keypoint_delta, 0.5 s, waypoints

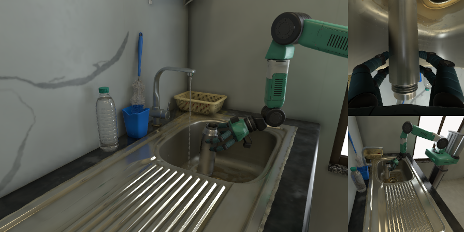R 140 416 888, -89 45 7, -5 5 -100, 57, tips 18 -41 146, 18 32 146, -18 31 146, -18 -39 146. Camera 1191, 0 33 94, 100 0 0

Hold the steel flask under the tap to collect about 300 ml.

R500499500501500504500501495t500497500i500503500m500503500r500497500
